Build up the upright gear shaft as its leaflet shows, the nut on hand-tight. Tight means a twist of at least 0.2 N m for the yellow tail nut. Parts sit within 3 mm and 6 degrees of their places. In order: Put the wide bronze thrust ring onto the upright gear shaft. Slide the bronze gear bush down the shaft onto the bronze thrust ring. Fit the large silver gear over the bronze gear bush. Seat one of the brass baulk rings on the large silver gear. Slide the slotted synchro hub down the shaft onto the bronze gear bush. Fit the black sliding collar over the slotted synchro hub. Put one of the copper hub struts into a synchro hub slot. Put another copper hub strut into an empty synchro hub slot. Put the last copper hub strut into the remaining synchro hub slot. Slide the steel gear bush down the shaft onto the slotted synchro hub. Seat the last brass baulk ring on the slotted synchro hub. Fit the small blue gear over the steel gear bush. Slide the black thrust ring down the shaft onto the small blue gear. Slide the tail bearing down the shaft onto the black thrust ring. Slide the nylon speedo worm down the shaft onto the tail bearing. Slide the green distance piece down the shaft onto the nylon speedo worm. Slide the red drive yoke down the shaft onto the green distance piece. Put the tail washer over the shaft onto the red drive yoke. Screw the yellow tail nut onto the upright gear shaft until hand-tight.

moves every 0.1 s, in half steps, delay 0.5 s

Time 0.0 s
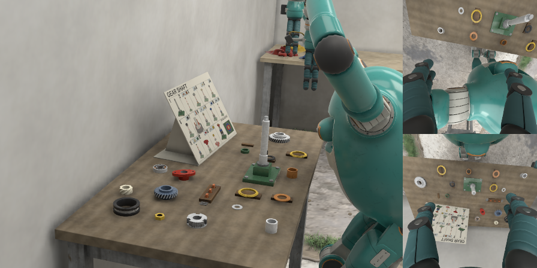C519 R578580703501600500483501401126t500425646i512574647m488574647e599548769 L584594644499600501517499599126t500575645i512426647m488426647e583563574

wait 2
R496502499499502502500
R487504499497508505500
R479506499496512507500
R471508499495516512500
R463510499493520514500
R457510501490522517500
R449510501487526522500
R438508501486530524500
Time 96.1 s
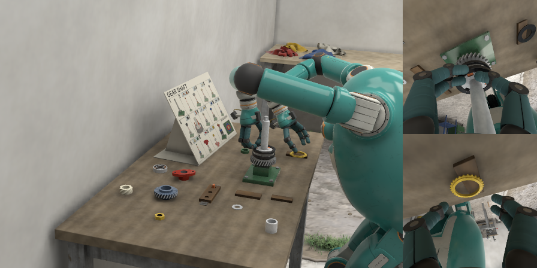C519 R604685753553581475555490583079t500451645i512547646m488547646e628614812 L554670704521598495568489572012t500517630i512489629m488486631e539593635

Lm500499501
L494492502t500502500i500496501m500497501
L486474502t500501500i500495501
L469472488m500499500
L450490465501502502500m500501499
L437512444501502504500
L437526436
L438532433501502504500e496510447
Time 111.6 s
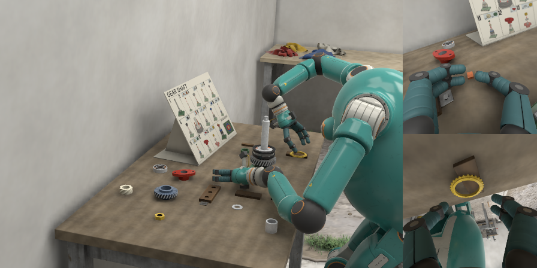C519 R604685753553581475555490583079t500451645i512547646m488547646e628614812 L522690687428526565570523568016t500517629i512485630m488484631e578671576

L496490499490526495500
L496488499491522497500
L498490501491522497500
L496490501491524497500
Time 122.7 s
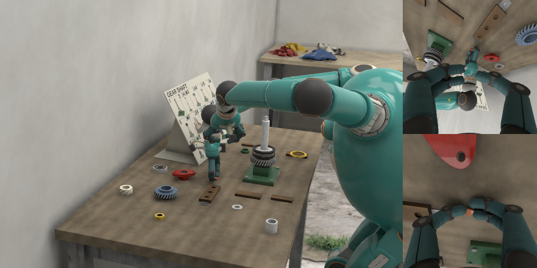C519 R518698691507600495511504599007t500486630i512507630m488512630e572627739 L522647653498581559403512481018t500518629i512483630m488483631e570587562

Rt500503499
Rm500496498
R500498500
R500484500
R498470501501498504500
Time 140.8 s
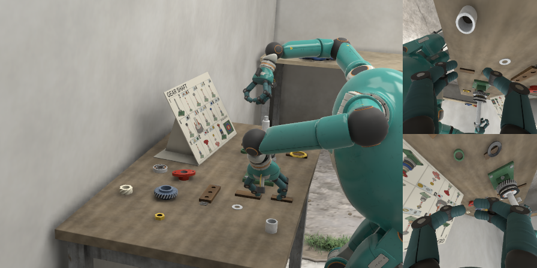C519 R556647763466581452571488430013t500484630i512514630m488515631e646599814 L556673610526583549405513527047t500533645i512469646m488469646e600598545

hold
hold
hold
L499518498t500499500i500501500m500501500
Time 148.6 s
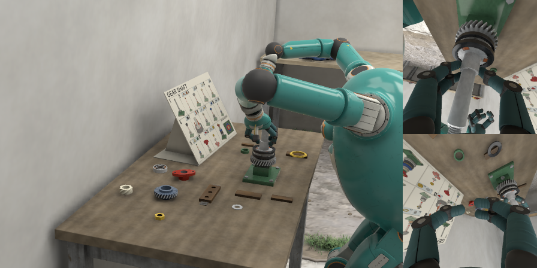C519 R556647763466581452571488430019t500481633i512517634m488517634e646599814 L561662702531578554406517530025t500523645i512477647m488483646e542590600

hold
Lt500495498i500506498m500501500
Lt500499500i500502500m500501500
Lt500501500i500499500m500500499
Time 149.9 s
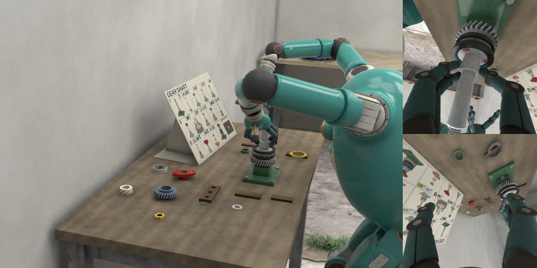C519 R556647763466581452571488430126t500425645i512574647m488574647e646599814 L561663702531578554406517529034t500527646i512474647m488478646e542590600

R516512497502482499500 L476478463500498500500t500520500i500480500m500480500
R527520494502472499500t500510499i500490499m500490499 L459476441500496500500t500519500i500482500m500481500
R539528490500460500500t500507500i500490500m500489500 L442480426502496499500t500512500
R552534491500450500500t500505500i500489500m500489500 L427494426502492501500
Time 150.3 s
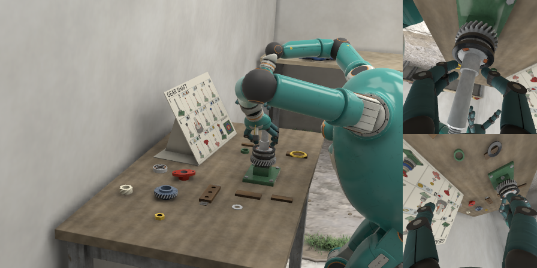C519 R556647763466581452571488430126t500425645i512574647m488574647e646599814 L561663702531578554406517529042t500530646i512471647m488471646e542590600

R559540488501442502500t500505500i500489500m500489500 L420510430504488501500
R561544486501438502500t500505500i500496500m500496500 L417518433504488501500
R561544486502438499500t500507500i500496500m500496500 L418518435504488501500
R561542486502438499500t500499500i500499500m500499500 L417520433502488501500
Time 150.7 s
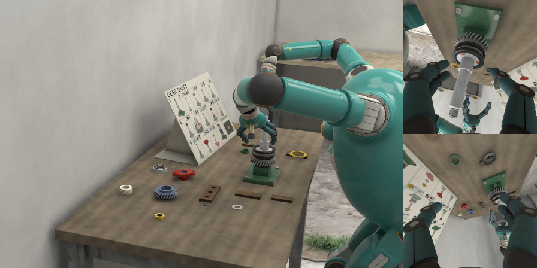C519 R561650762474581447581488443105t500439645i512561647m488561647e647600814 L554658692530578555405517528079t500549646i512452647m488453647e546590591

R561542486500438500500t500500501i500495500m500495500 L418520435502486501500e513512479
R562544485500438500500t500503500i500498500m500498500 L413520441504486501500e507510488
R560544484502438501500t500502500i500500499m500499500 L409522446505484503500
R560542484502440501500t500506500i500498500m500497500 L407526455503484503500
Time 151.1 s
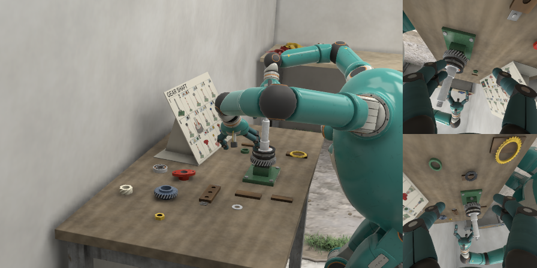C519 R574659759499581441598489483088t500445645i512551647m488550647e646603815 L536660676525577559403516520085t500552646i512450647m488449647e552595577

R560542484500440500500t500503500i500500499m500501500e472520496 L405526462505482503500
R552540486500446500500t500503500i500497500m500498500e476522497 L401528471505480503500
R543540489500456500500i500501500m500502500e478526496 L399530478505480503500
R527544494500474500500m500501500 L401532484506480505500
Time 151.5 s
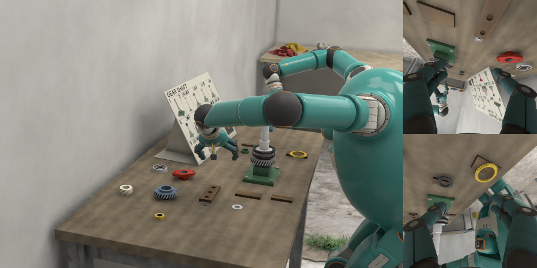C519 R589668756525581447595489529083t500447646i512548647m488547647e642608815 L517665663518575564402515511085t500552646i512450647m488449647e555598573

R511546497500490500500 L408538486504482505500
R504528499500496500500 L438542489501488504500
L472546496501492502500
L489528497
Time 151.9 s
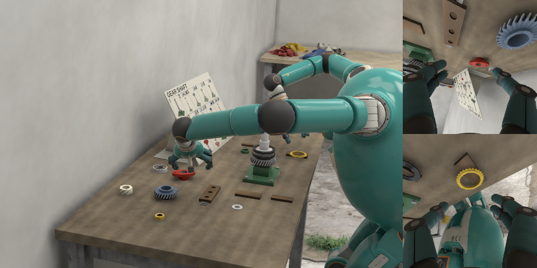C519 R601677753545581462574490566078t500451646i512546646m488546647e637613815 L495670655508573568401513497085t500552646i512450647m488449647e551604575

L498510499
hold
hold
R496518499i500499500
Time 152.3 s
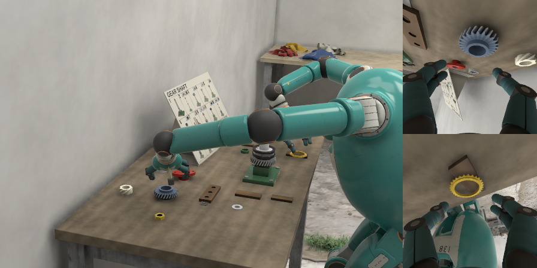C519 R604685753548581466568490573079t500451646i512548647m488547647e635618814 L479679652499571571401511487085t500552646i512450647m488449647e545613584

R495534497501500498500t500502500i500498500m500498500
R498538499t500503500i500497500
R498534501t500502500i500498500
R498520501t500502500i500498500m500498500
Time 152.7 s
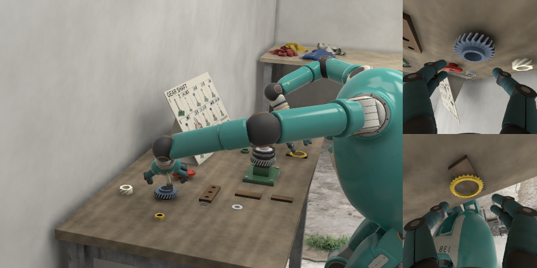C519 R604684753548581466568490573079t500451646i512548646m488547647e635618814 L478682652498571571402511486085t500552646i512450647m488449647e545615585

R500506500t500500499i500499500m500499500
Rt500502500i500497500m500498500
Rt500502500i500496500m500496500
Rt500505500i500495500m500495500
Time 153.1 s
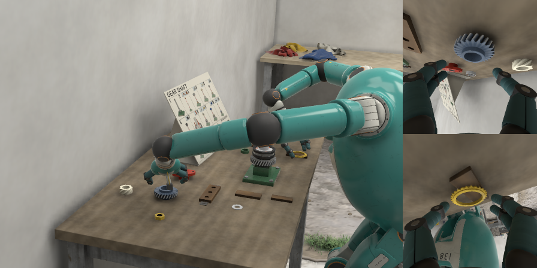C519 R603691753549580466568489573076t500453646i512546646m488546647e633621814 L478682652498571571402511486085t500552646i512450647m488449647e545615585

Ri500495500m500495500
Rt500505500i500495500m500495500
Rt500505500i500499500m500495500
Rt500505500
Rt500505500
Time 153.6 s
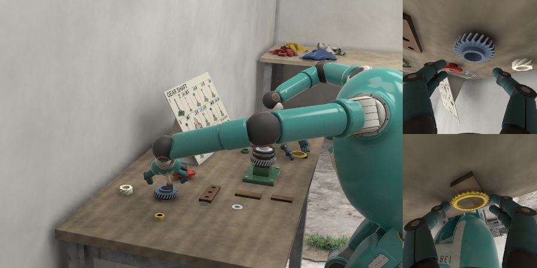C519 R603693752549580466568490573072t500454645i512543646m488544647e632623813 L478682652498571571402511486085t500552646i512450647m488449647e545615585

Rt500502500i500497500
Rt500505500i500494500m500497500
hold
Rt500506499i500493499m500496499
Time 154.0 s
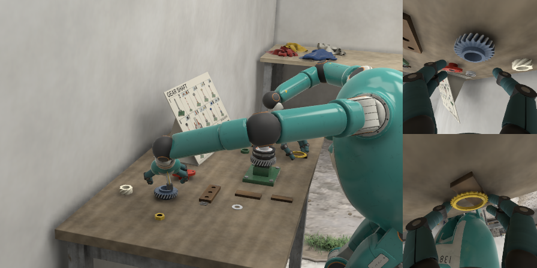C519 R603693752549580466568490573065t500458645i512540647m488538647e632623813 L478682652498571571402511486085t500552646i512450647m488449647e545615585

hold
Ri500493499m500497499
Rt500506500
Rm500499500
R500500500
R500494500
R500486500
R499474498
R496464495500504500500
R487444483500514500500
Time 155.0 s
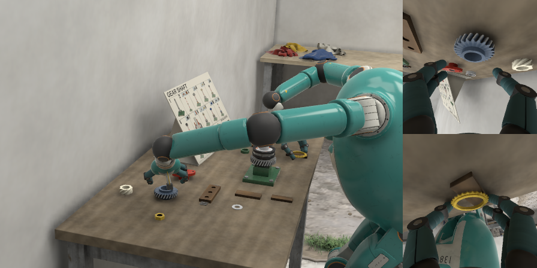C519 R603693753549580466568489573059t500460645i512540646m488531646e632623813 L478682652498571571402511486085t500552646i512450647m488449647e545615585

R476426468500524500500
R465418454498532501500
R456418444498538499500e482468495
R453420441498542499500
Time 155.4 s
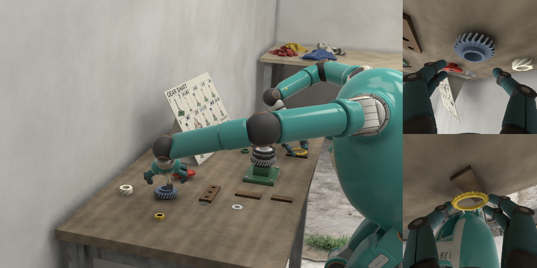C519 R603689752549581466568489572058t500461646i512540646m488531646e633621814 L478682652498571571402511486085t500552646i512450647m488449647e545615585

R455420442498542501500
R457420442498542501500
R455420442498542501500
R455422442500542500500
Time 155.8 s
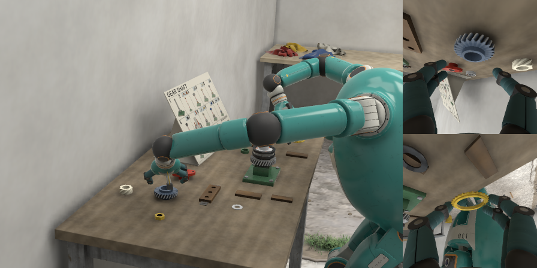C519 R597673744540581457581490557058t500461646i512540646m488531646e632616814 L478682652498571571402511486085t500552646i512450647m488449647e545615585

R455420441500542500500
R454424439498540499500
R451432435498538499500
R444454427500528500500
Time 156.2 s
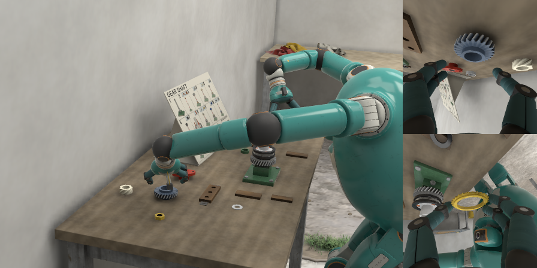C519 R586655731525581447595490529058t500461646i512540646m488531646e628609812 L478682652498571571402511486085t500552646i512450647m488449647e545615585

R439478422500520500500e424484456
R446496433
R463504453498504501500
R480504477
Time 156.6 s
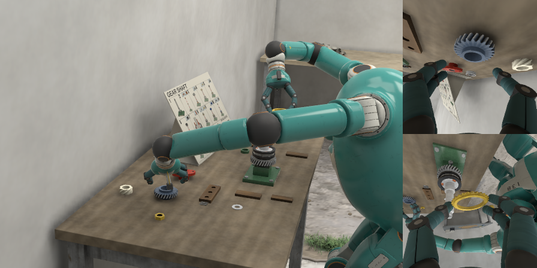C519 R575639718507581442599490498058t500461646i512540646m488531646e620603809 L478682652498571571402511486085t500552646i512450647m488449647e545615585

R494504493
hold
hold
R501512502
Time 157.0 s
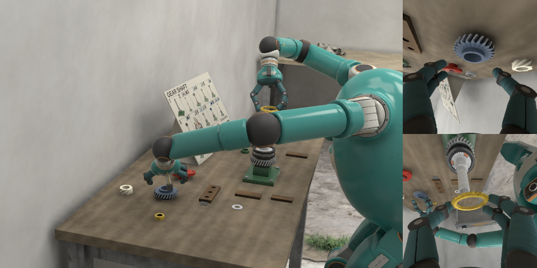C519 R563634703501581442599490486058t500461646i512540646m488531646e604600799 L478682652498571571402511486085t500552646i512450647m488449647e545615584

R501526502
R499532502
R499532502
R500528500
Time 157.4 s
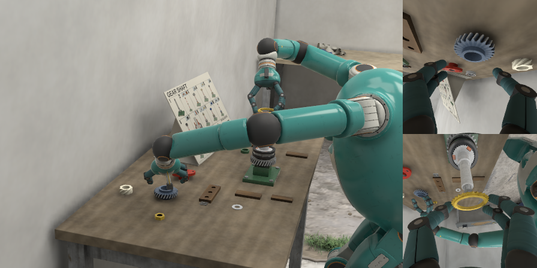C519 R562635701500581441598490486058t500461646i512540646m488531646e601600797 L478682652498571571402511486085t500552646i512450647m488449647e545615584

R500526500502500501500
R500538500
R500554500
R500570500
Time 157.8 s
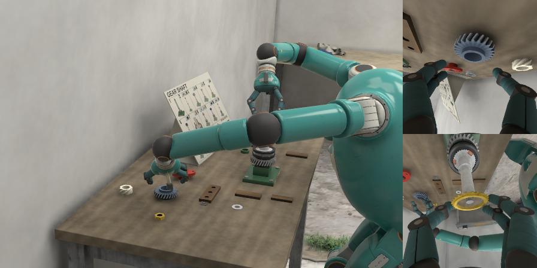C519 R562641701500581441598490486058t500461646i512540646m488531646e602603798 L478682652498571571402511486085t500552646i512450647m488449647e545615584

R500578500
R501566502
R501548502
R500524500
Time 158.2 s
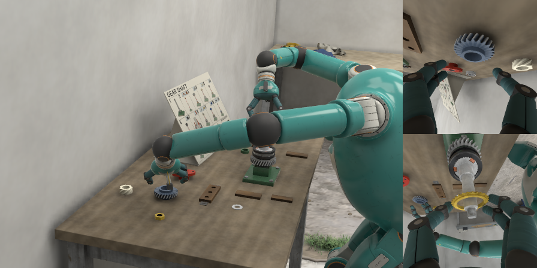C519 R562648701499581442599491486058t500461646i512540646m488531646e601606798 L478682652498571571402511486085t500552646i512450647m488449647e545615584

R500508500
hold
hold
R500506500
